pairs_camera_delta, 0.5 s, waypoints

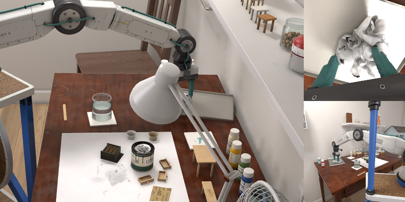R 116 -24 1885, 1 86 51, -94 18 -29, 65. Camera 940, 6 -87 -49

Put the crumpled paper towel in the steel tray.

position x=-1 y=-28 z=-16
